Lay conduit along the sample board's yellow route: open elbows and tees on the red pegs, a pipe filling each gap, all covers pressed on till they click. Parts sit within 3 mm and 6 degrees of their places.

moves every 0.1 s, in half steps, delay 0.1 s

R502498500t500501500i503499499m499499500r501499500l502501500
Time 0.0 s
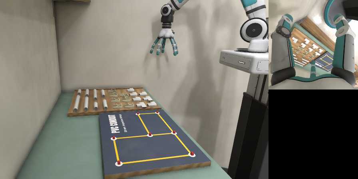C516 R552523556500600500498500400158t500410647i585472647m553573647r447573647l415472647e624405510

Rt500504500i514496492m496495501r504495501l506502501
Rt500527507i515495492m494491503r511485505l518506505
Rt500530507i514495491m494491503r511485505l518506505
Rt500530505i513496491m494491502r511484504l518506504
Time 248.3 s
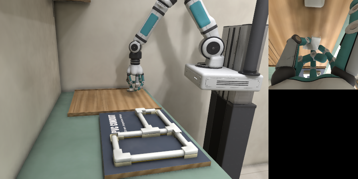C516 R503575526500600500574500433031t500477647i611464630m514519647r486519647l520506593e564433516

R483488395498572500500
R483496393500574500500
R485500393500574500500
R485498395498574500500
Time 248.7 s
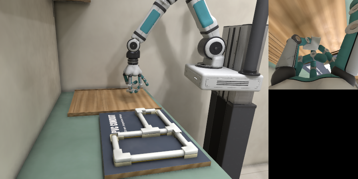C516 R499573502500600501528501404031t500477646i611464630m514519647r486519647l520506593e565432506

R485498395498574502500
R485500395498572502500
R485498393498574500500
R483498393498576500500
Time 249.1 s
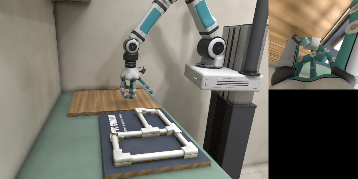C516 R496573478500600501472501404031t500477646i611464630m514519647r486519647l520506593e562434497

R482500390498576502500
R484500391498576500500
R484498389498578500500
R484498387498580502500
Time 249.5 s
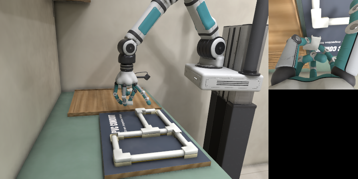C516 R492573454500600501424501435031t500477646i611464630m514519647r486519647l520506593e559439486

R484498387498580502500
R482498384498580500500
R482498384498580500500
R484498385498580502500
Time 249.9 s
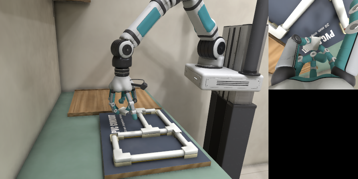C516 R488573427500600501400500491031t500477646i611464630m514519647r486519647l520506593e555446474

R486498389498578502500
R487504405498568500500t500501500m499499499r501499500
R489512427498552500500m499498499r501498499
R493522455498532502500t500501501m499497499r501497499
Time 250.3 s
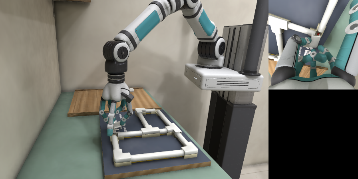C516 R485574404501600501410500544028t500478646i611464630m513518646r487518647l520506593e552457462

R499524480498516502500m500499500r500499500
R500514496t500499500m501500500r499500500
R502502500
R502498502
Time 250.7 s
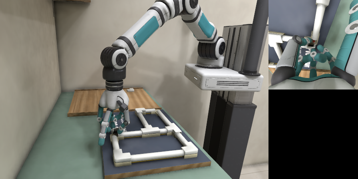C516 R484578399500600500416500554027t500478647i611464630m513517646r487517646l520506593e550463458

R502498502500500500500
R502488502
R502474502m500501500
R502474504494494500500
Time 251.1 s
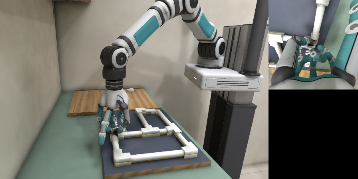C516 R484577399500600500416500554028t500477647i611464630m513517646r487517646l520506593e550463458

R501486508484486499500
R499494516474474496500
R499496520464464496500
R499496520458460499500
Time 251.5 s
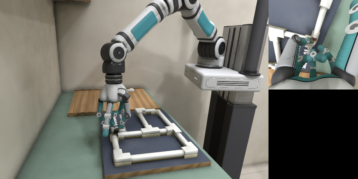C516 R484574401503599486409509541029t500477647i611464630m513518646r487517646l520506593e550458462

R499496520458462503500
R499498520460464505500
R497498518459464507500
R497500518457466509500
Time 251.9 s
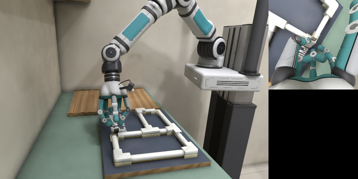C516 R483574404509590458402515509029t500477647i611464630m513518646r487517646l520506593e548455471

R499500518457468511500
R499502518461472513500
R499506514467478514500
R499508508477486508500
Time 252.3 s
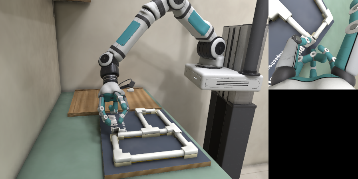C516 R483575407514575435401505484029t500477647i611464630m513518646r487517646l520506593e542457477

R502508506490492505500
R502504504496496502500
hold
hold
